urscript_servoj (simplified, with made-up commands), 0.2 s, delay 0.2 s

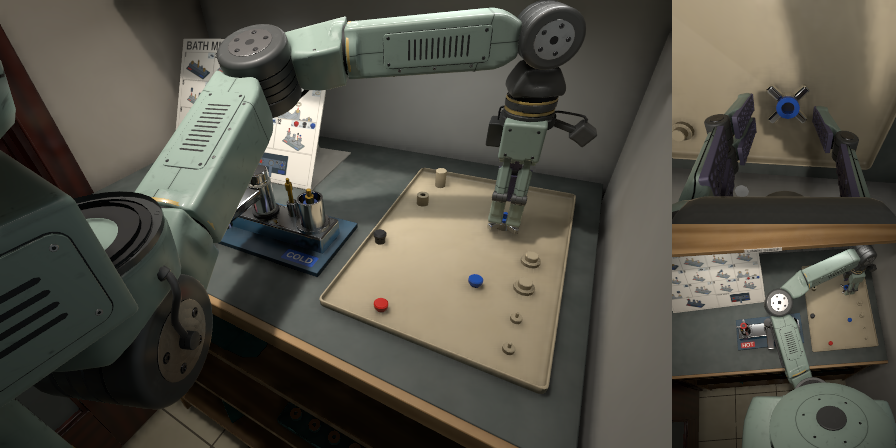R joints -28 111 89 90 69 91 16, 737 -178 55, 1 0 -100, 98 20 1, 58. Torso joints 582. Base. Camera 190 -288 403, 61 53 -59, 61 -79 -9
servoj([-0.4844, 1.9369, 1.5470, 1.5649, 1.2097, 1.5937, 0.2751])
rq_move(131)
set_torso([0.582])
set_base([0.000, 0.000, 0.0000])

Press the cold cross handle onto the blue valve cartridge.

servoj([-0.4871, 1.9127, 1.5739, 1.5895, 1.2341, 1.5603, 0.2470])
